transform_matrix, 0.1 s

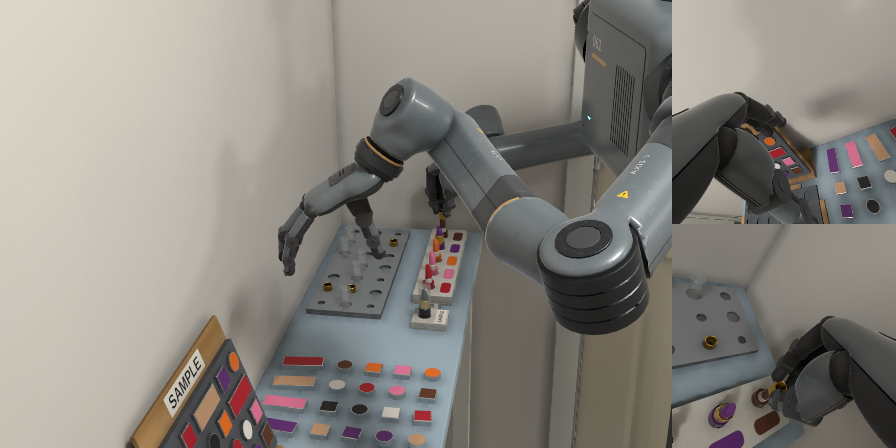R 271 -498 71, 0 1 -100, 40 -92 -1, 8, tips 17 35 123, 25 59 124, 6 58 124, -14 43 56. L 513 75 274, 0 0 -100, -100 0 0, 96, tips 17 13 122, 29 -106 123, 6 -107 125, -18 -107 121. Base. Camera 552 1168 821, -4 -91 -42, -100 6 -4
right matrix: 0.917 0.399 0.000 0.271 0.399 -0.917 0.006 -0.498 0.002 -0.005 -1.000 0.071; gripper: 0.008; thumb: 0.017 0.035 0.123; index: 0.025 0.059 0.124; middle: 0.006 0.058 0.124; ring: -0.014 0.043 0.056
left matrix: 0.000 -1.000 0.000 0.513 -1.000 0.000 -0.001 0.075 0.001 0.000 -1.000 0.274; gripper: 0.096; thumb: 0.017 0.013 0.122; index: 0.029 -0.106 0.123; middle: 0.006 -0.107 0.125; ring: -0.018 -0.107 0.121
base: 0.000 0.000 0.000

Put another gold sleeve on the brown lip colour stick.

right matrix: 0.918 0.397 0.000 0.271 0.397 -0.918 0.005 -0.498 0.002 -0.005 -1.000 0.055; gripper: 0.000; thumb: 0.019 0.048 0.119; index: 0.024 0.053 0.122; middle: 0.006 0.052 0.121; ring: -0.013 0.043 0.056
left matrix: 0.000 -1.000 0.000 0.514 -1.000 0.000 0.000 0.075 0.000 0.000 -1.000 0.274
